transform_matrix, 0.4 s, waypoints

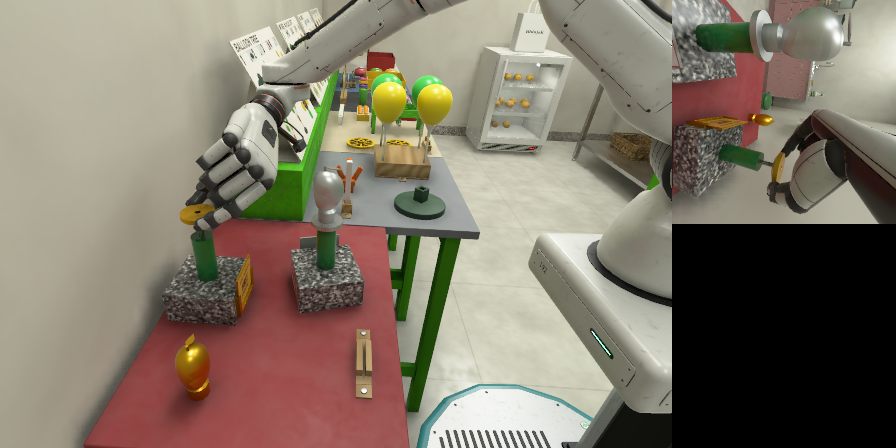R 754 -97 193, 74 35 -57, -43 90 0, 32, tips 21 30 177, 22 101 178, 9 64 89, -14 61 79, -32 60 72. Base. Camera 553 452 506, -3 -85 -52, -100 1 4
matrix: -0.514 -0.428 0.744 0.754 -0.246 0.904 0.350 -0.097 -0.822 -0.003 -0.570 0.193; gripper: 0.032; thumb: 0.021 0.030 0.177; index: 0.022 0.101 0.178; middle: 0.009 0.064 0.089; ring: -0.014 0.061 0.079; little: -0.032 0.060 0.072
base: 0.000 0.000 0.000

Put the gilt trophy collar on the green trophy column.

matrix: -0.513 -0.427 0.744 0.754 -0.246 0.904 0.349 -0.097 -0.822 -0.004 -0.569 0.183; gripper: 0.016; thumb: 0.022 0.044 0.174; index: 0.023 0.089 0.175; middle: 0.009 0.064 0.090; little: -0.031 0.060 0.072
base: 0.000 0.000 0.001
